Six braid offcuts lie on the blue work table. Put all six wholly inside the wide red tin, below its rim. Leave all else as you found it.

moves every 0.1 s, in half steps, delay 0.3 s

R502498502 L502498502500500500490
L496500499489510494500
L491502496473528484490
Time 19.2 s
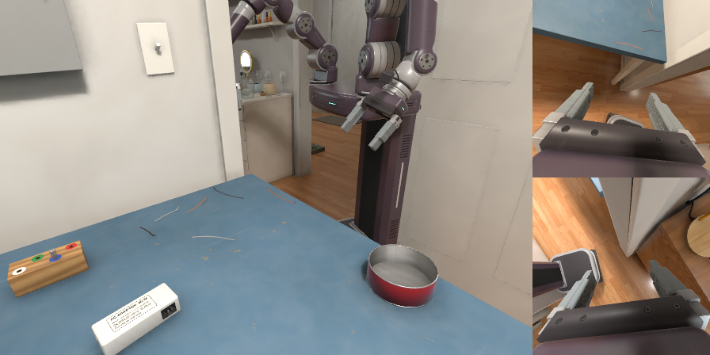C524 R460555529507591458402497479094e507460572 L557560439436575484453478585094e592451469

L483504492462538478500
L476506489460542475490
L468508487463542474500e468500518
L462508484463544472490e466498507
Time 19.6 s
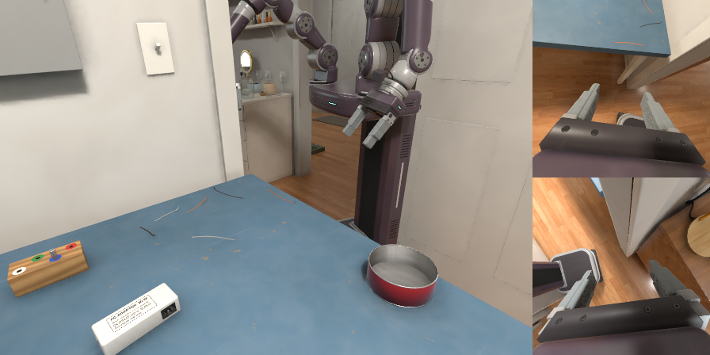C524 R460555529507591458402497479094e507460572 L555561438440578483463493593074e590451470

L459508481465544472500e464500505
Re502500500 L455508481467544473490e464506505
L453508480469546471500
L451508482469548471490
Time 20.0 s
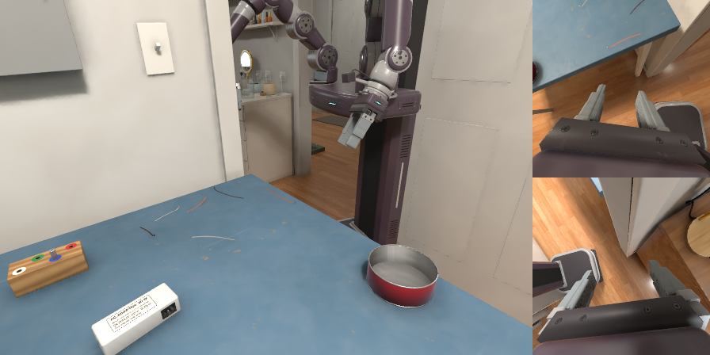C524 R460555529507591458402497479094e507460572 L547563435450584477497524597054e583451474

L451508482472548470500
L453508480474546470494
L453508478474548470500
L451508480476548468500
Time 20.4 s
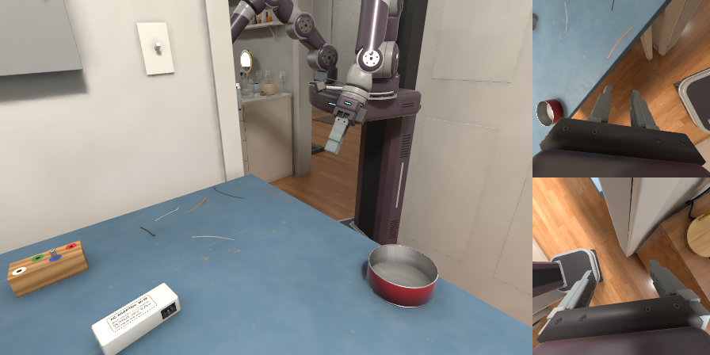C524 R460555529506591458402497479094e507460572 L536565431460588473536542583034e575453475

L451508480478548467500
L453508480480548467500
L457506481482550468500
L461504482484550468500
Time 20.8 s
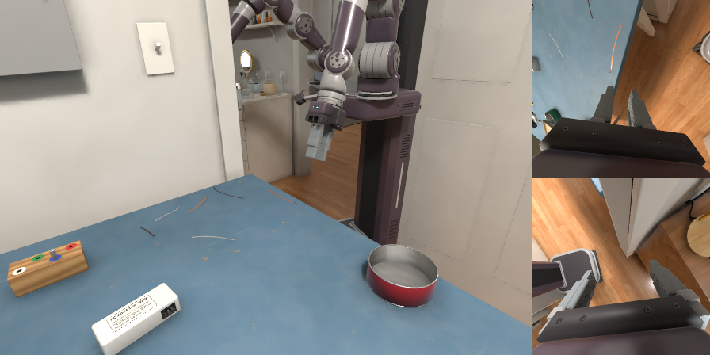C524 R460555529506591458402497479094e507460572 L525568426472591469572541556028e566456473

L468502485485550466500
L474502488486550467500
L480500490488546469500
L485498493491538474500
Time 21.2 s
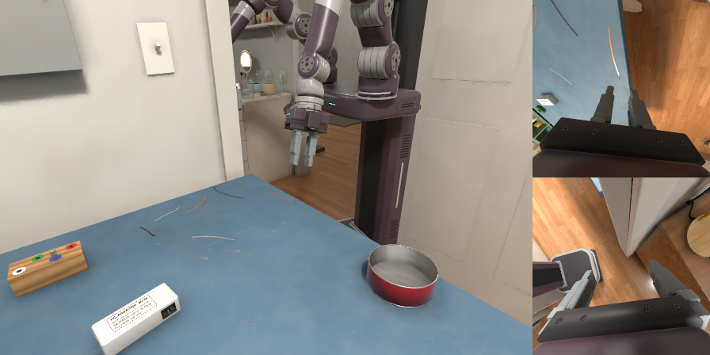C524 R460555529506591458402497479094e507460572 L516570422484592465595524519028e552456466

L493496496493526482500
L496496497498512491500
L500498500498504498500
hold
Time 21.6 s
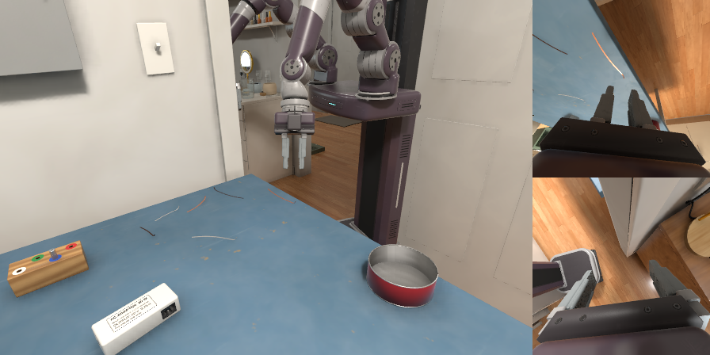C524 R460555529507591458402497479094e507460572 L512570420493592462599503488028e545459466

L502498502500500500500
hold
hold
hold
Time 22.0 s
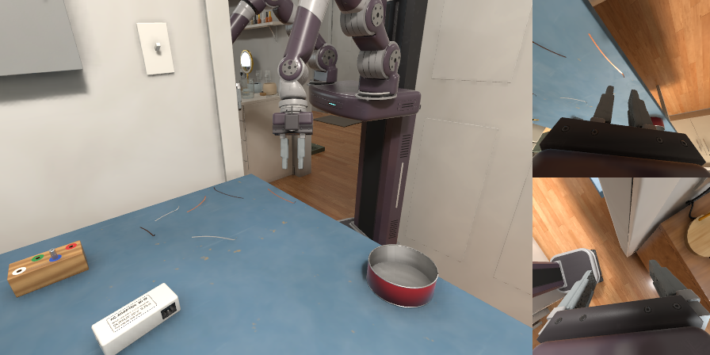C524 R460555529507591458402497479094e507460572 L512570420494592461599500485028e545459466

hold
hold
L502496502
hold
L504496503
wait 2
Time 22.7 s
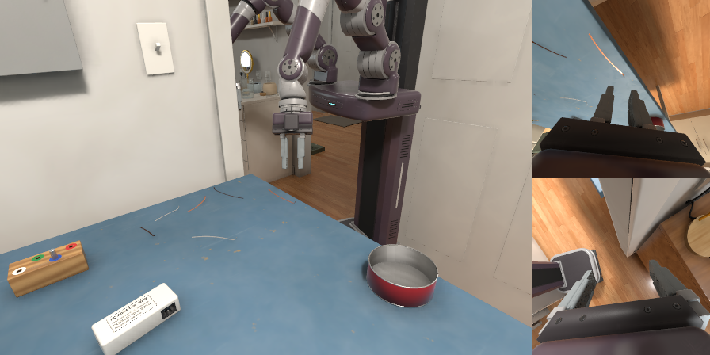C524 R460555529507591458402497479094e507460572 L512570420494592462599500485028e545459466

L502516490
L502536480
L502548472
L502552470
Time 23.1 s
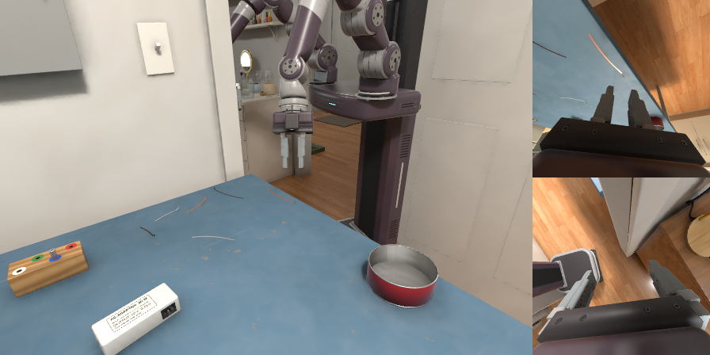C524 R460555529507591458402497479094e507460572 L512570420494592462599500485028e545459466

L502546478
L502536488
L501526496
L500520502
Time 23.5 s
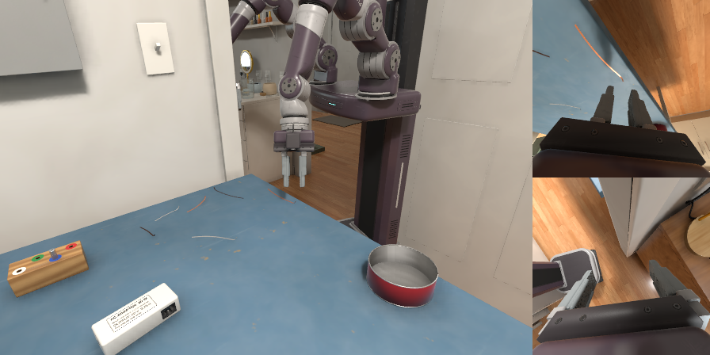C524 R460555529507591458402497479094e507460572 L512581413494592462599500485028e541467459

L502516502
L502514502
L502512502
L500510502
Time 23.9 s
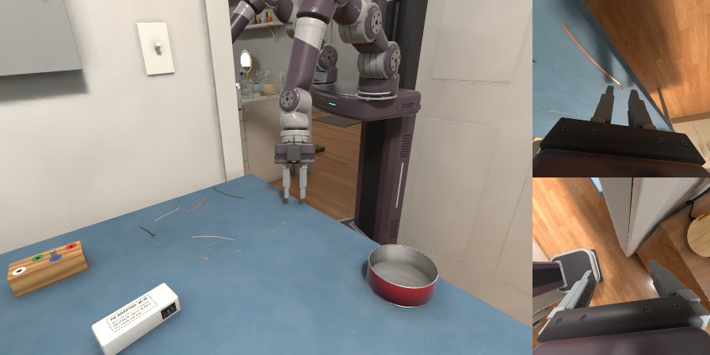C524 R460555529507591458402497479094e507460572 L512587412494592462599500485028e539472456

L502510502
L502508500
L502508500
hold
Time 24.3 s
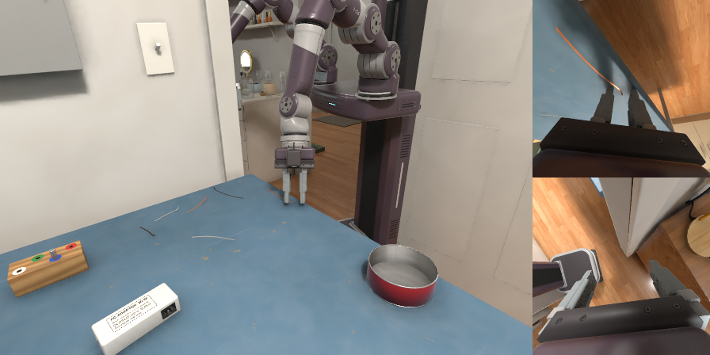C524 R460555529507591458402497479094e507460572 L512590412494592462599500485027e538475455

hold
L502504500500498498488
L502500500500498498480
L504500501
L506500501500500500497
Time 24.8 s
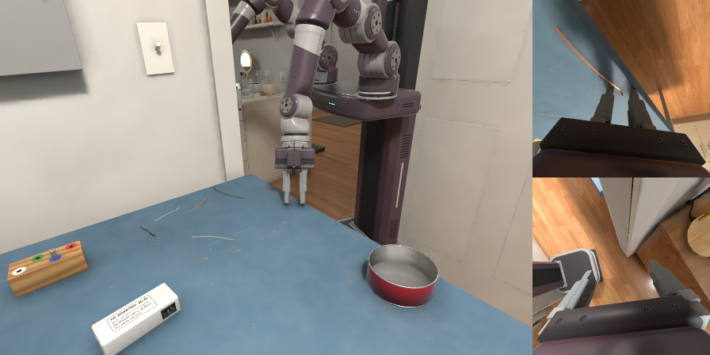C524 R460555529507591458402497479094e507460572 L512590412494592461599501485028e538475455

hold
L504500501498500500507
hold
hold
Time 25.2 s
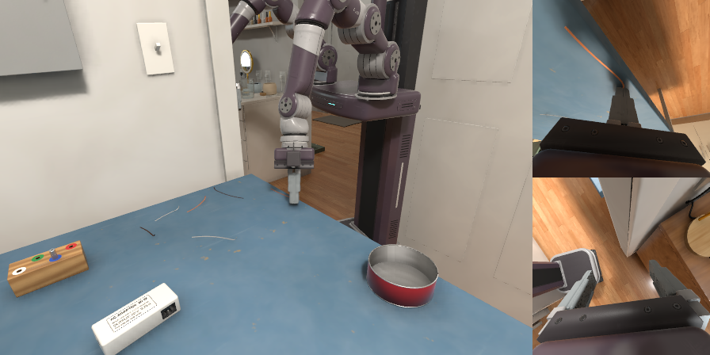C524 R460555529507591458402497479094e507460572 L512590412494592462599501485000e538475455

hold
hold
L502500500500500500497
hold
hold
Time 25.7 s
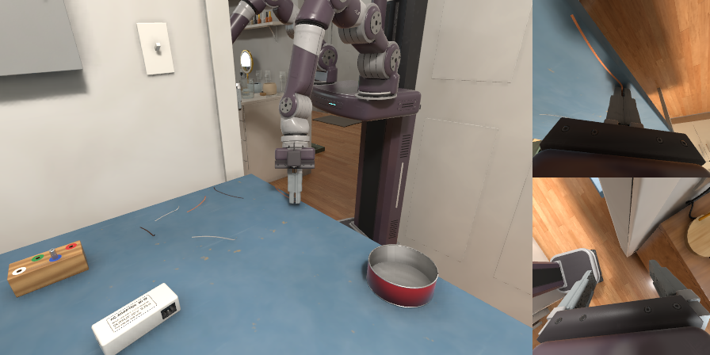C524 R460555529507591458402497479094e507460572 L512590412494592461599500485004e538475455

hold
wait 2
L504480489499502506500
L507458477499504516500
L510434463497506526500
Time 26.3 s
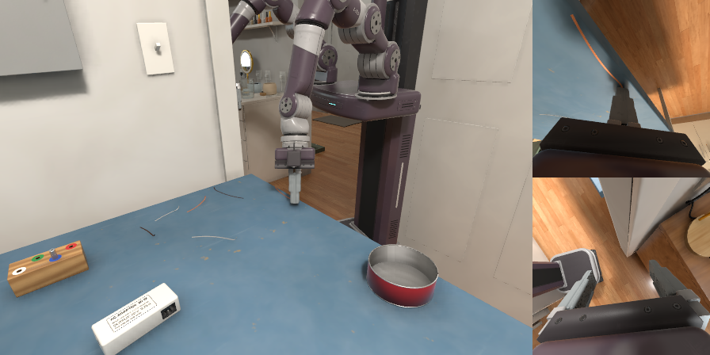C524 R460555529507591458402497479094e507460572 L512590412494592461599500485000e538475455

L513420456495508532500
L518412453496510530500
L522408452497508524500
L523408450497506514500
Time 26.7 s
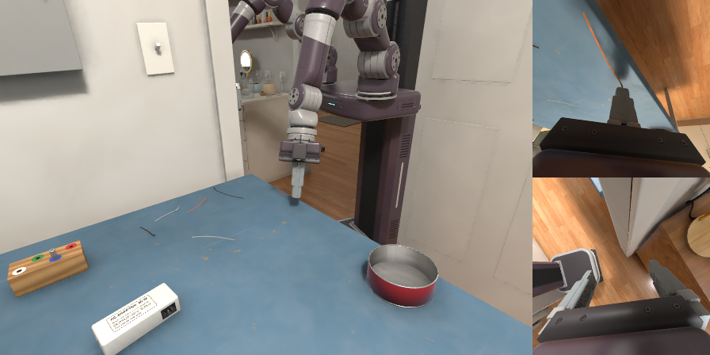C524 R460555529507591458402497479094e507460572 L513582407483590460598511482000e546469455

L524412444
Re500500498 L532426435499502496500e514450470
L542442427498500491500
L552462417499500487500
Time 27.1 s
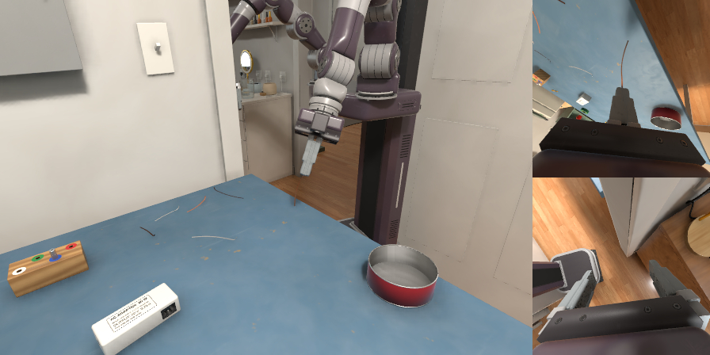C524 R460555529507591458402497479094e507460572 L517562396465584459593527476000e563464460

L559478410499498485500
L561492411497498485500
L559500410497498485500
L560502408497498483500
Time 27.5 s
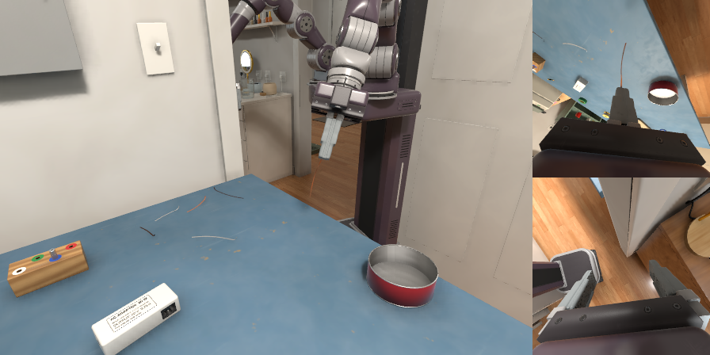C524 R460555529507591458402497479094e507460572 L526549380469586459594522475000e566458454

L560502408497500483500
L556502416497500487500
L548502426496500489500
L536500446496500491500
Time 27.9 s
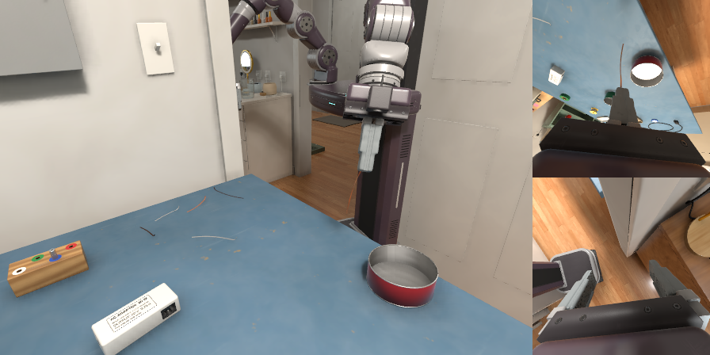C524 R460555529507591458402497479094e507460572 L539548360480589458596510476000e569466443

L521500468
L510500484496500497500
L503500495
L500498498
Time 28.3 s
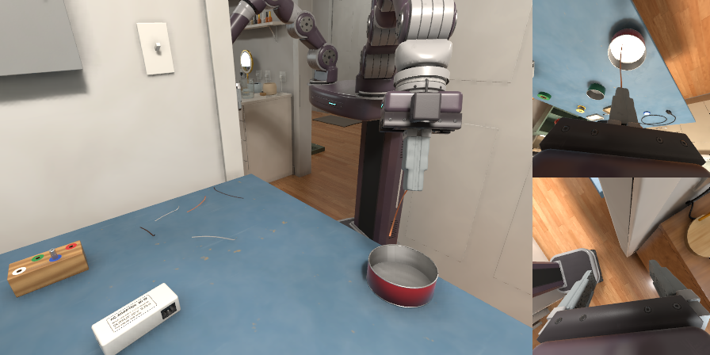C524 R460555529506591458402497479094e507460572 L549549344488590457597501476000e572478433

hold
hold
hold
hold
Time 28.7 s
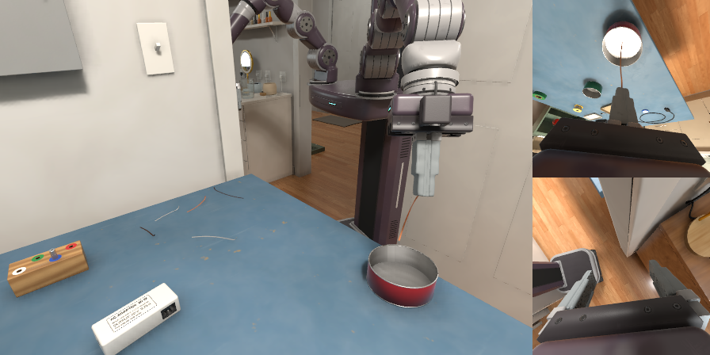C524 R460555529507591458402497479094e507460572 L551549341489589456597500476000e572480432

hold
L501496504
hold
hold
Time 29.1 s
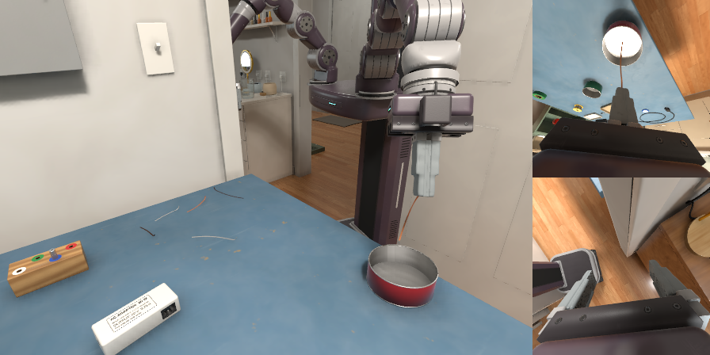C524 R460555529507591458402497479094e507460572 L551549341489589456597500476000e572480431

hold
L496512497500502500500
L491530492500506500500
L493550493500508500500
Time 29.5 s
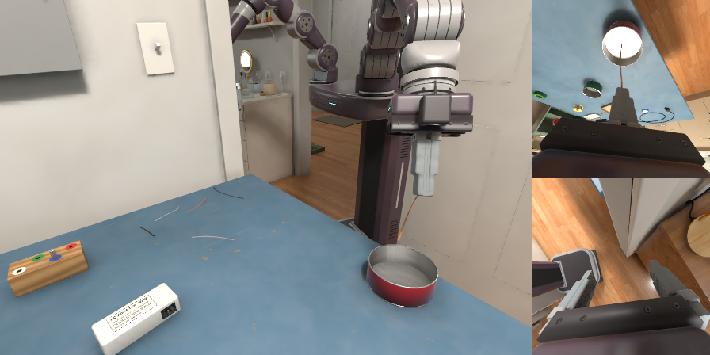C524 R460555529507591458402497479094e507460572 L551549341489589456597500476000e572480432

L497562495500510502500
L500570502500510502500
L501572504500508500500
L501574504498508500500
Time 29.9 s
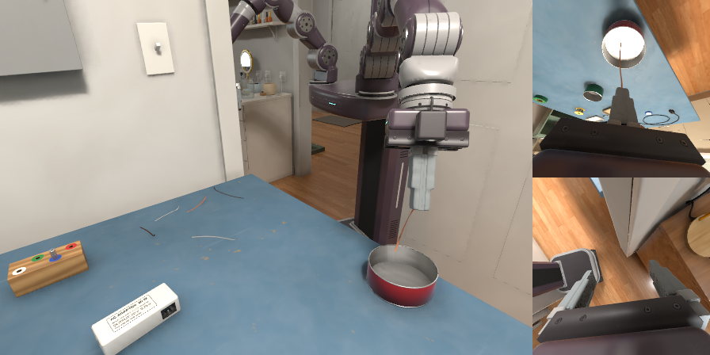C524 R460555529507591458402497479094e507460572 L549555339488589457596500472000e571485429

L500574502498508502500
L501568504500508502500
L501556504500508500500
L501540504498508500500
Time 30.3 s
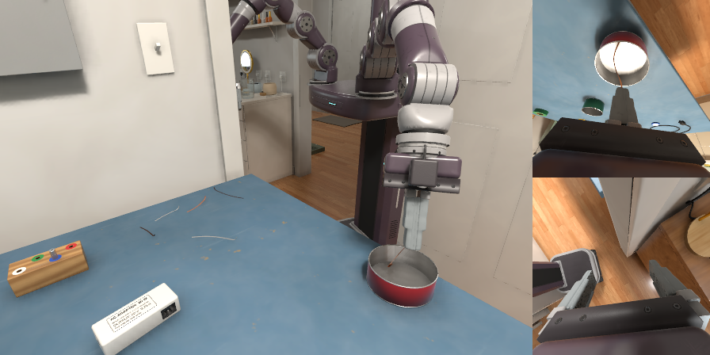C524 R460555529507591458402497479094e507460572 L549571339485589458594500466000e571494426

L499528504498508500514
L502512502
L502502502500502502500
hold
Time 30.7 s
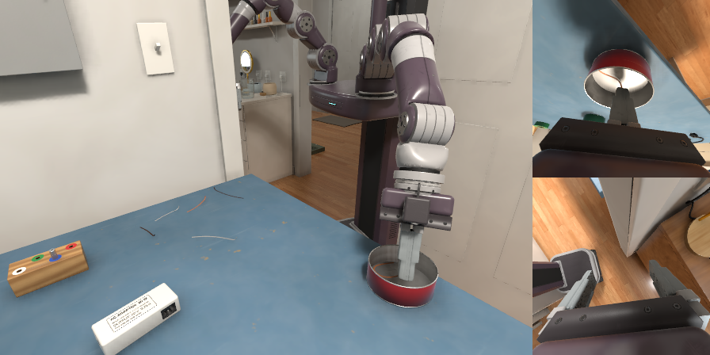C524 R460555529507591458402497479094e507460572 L549585339482589459592500460000e572502424

L502496502500500500500
hold
hold
hold
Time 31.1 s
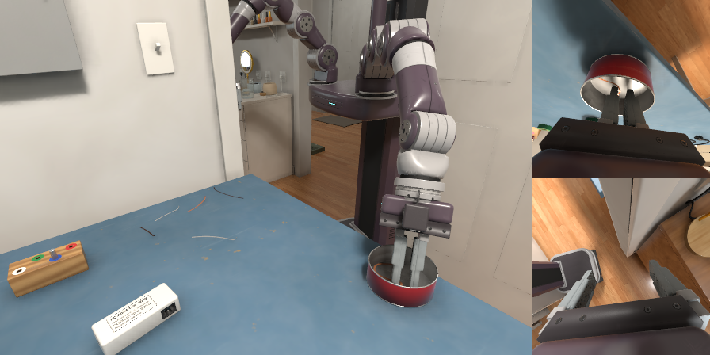C524 R460555529507591458402497479094e507460572 L549587339481589459591500458014e572504424

L500476502
L499452506500502500500
L496432518500510500500
L493424535502520498506
L485436564504524499500
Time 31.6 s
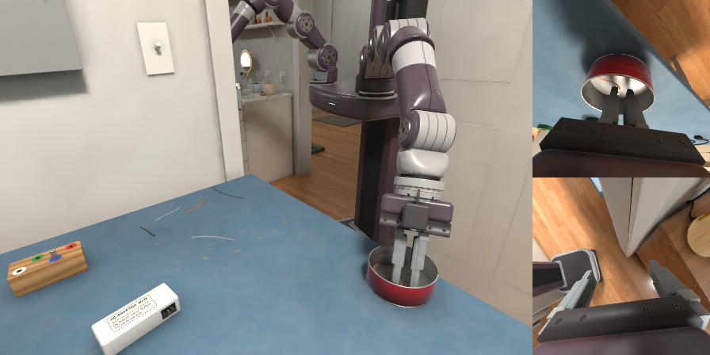C524 R460555529507591458402497479094e507460572 L548585339481589459591500458014e572503424

L476458587504526499504
L473478601502528498500
L474492605504528499504
L474500607504528499500
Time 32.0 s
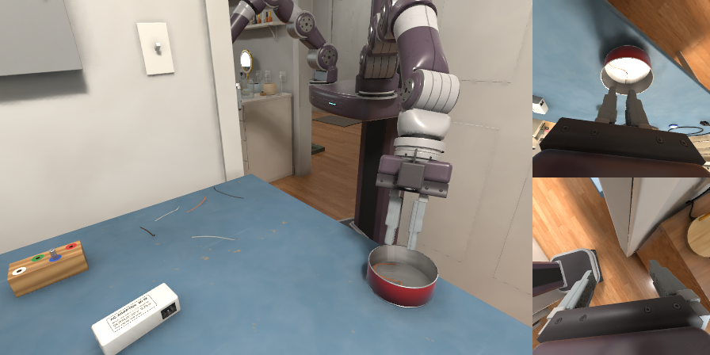C524 R460555529507591458402497479094e507460572 L546571347477590462585500448020e573488429

L475502603502528498500
L474500595502528500500
L479500581504526501500
L486500560504524501500
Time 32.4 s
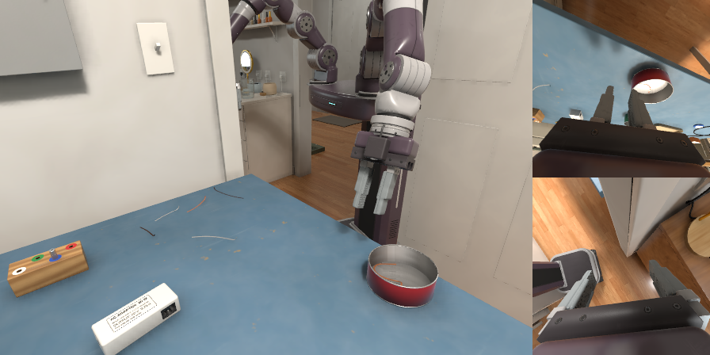C524 R460555529507591458402497479094e507460572 L541569368471590468573499431028e571473438

L490500539502520502500
L496498520500512502500
hold
hold
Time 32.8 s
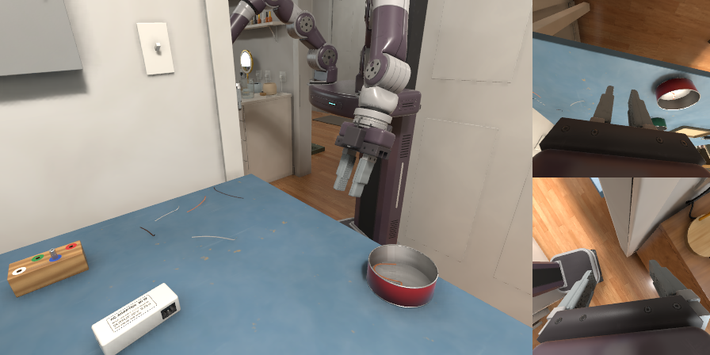C524 R460555529507591458402497479094e507460572 L536570385466591475559499419028e570468445

hold
B502503495
B508511482
B516521465
B523529450
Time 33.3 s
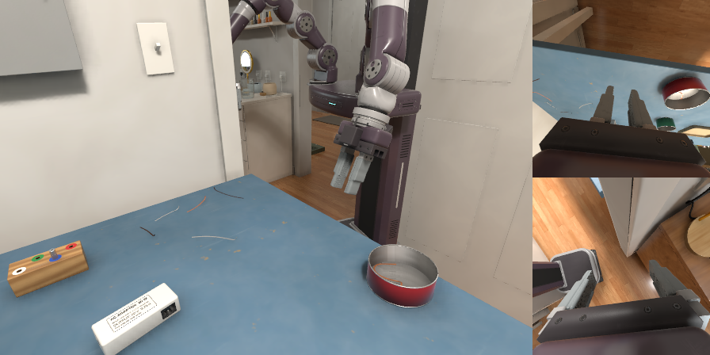C524 R460555529507591458402497479094e507460572 L535570387465591477554500416028e570467446

B528534442
L498502500 B528534442
B524530448
B518522461
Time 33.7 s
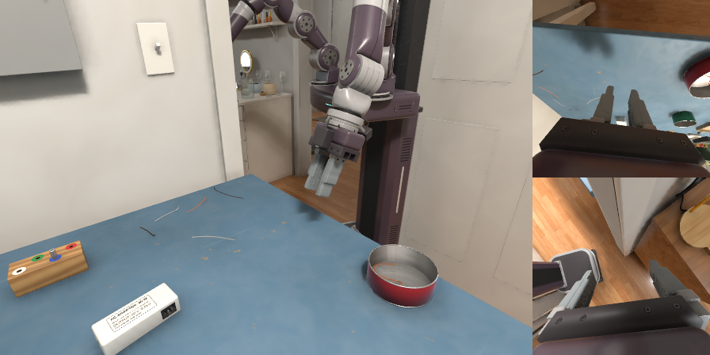C524 R455555533502590457401497488094e506460570 L517569384462590480546500411028e557468438

B509511480
hold
hold
hold
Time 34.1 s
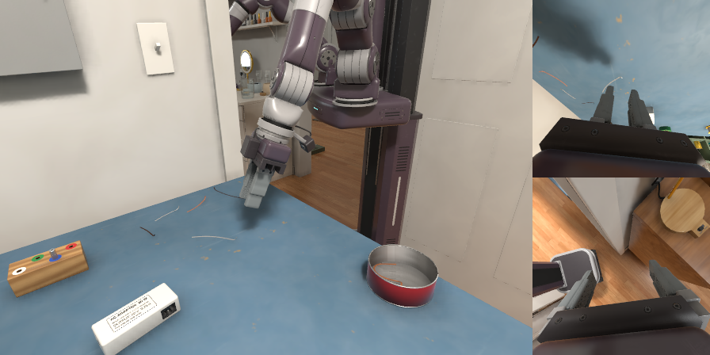C524 R447555537496591458400497503094e504460568 L485570381460591486532500405028e534467430

hold
hold
hold
hold
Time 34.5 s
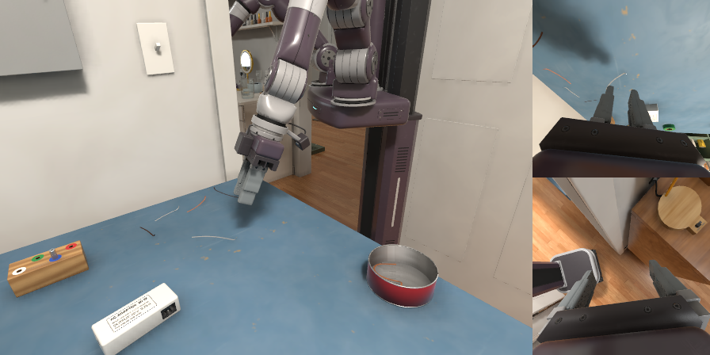C524 R447554539495590458400497504094e504460568 L484569382460590486531500405028e532467429

hold
hold
L491518496
L482538490
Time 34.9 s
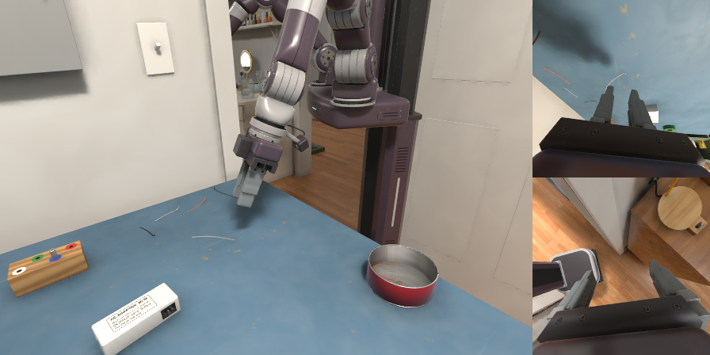C524 R447555538496591458400497504094e503460568 L483570381460591487531500405028e532467429

L475552485500498500500
L473556484
L482550490
L493540496
